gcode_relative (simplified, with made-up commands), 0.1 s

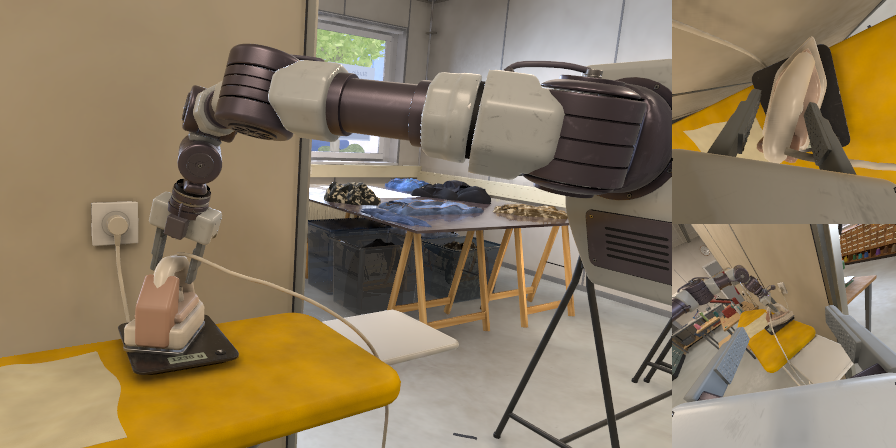R 453 -194 346, 54 84 -7, 82 -54 -19, 104. L 687 429 127, 32 10 -94, -60 -75 -29, 57. Camera -233 689 398, 82 -54 -18, -54 -84 6

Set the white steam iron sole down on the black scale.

T2 G91 G1 X-5.3 Y-1.7 Z15.6 A0.0 B0.0 C0.0 S94.6
